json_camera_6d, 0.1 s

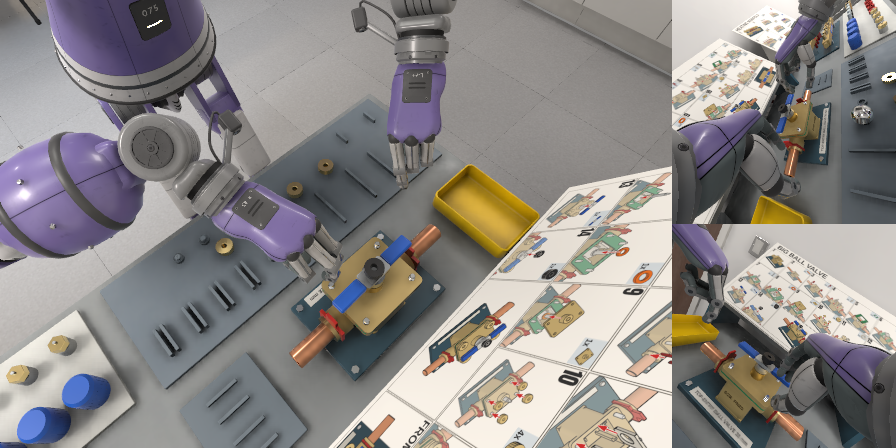R -25 48 506, 35 59 72, 78 24 -58, 28, tips 15 25 125, 23 69 125, 6 68 125, -10 40 66. L 99 -86 571, 14 58 80, 17 -81 56, 32, tips 15 -14 125, 15 -79 126, 7 -43 74, -10 -40 66. Base. Camera 605, -2 -48 -88
{"right": {"position": [-0.025, 0.048, 0.506], "rotation": [0.518, -0.767, 0.377, 0.779, 0.242, -0.578], "gripper": 0.028, "thumb": [0.015, 0.025, 0.125], "index": [0.023, 0.069, 0.125], "middle": [0.006, 0.068, 0.125], "ring": [-0.010, 0.040, 0.066]}, "left": {"position": [0.099, -0.086, 0.571], "rotation": [-0.975, -0.059, 0.212, 0.171, -0.810, 0.560], "gripper": 0.032, "thumb": [0.015, -0.014, 0.125], "index": [0.015, -0.079, 0.126], "middle": [0.007, -0.043, 0.074], "ring": [-0.010, -0.040, 0.066]}, "base": [0.000, 0.000, 0.000]}

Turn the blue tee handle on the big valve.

{"right": {"position": [0.000, 0.061, 0.502], "rotation": [0.611, -0.746, 0.265, 0.676, 0.318, -0.664], "gripper": 0.028, "thumb": [0.015, 0.025, 0.125], "index": [0.023, 0.069, 0.125], "middle": [0.006, 0.068, 0.125], "ring": [-0.010, 0.040, 0.066]}, "left": {"position": [0.112, -0.082, 0.565], "rotation": [-0.980, -0.016, 0.197, 0.129, -0.805, 0.579], "gripper": 0.032, "thumb": [0.015, -0.014, 0.125], "index": [0.015, -0.079, 0.126], "middle": [0.007, -0.043, 0.074], "ring": [-0.010, -0.040, 0.066]}, "base": [0.000, 0.000, 0.000]}
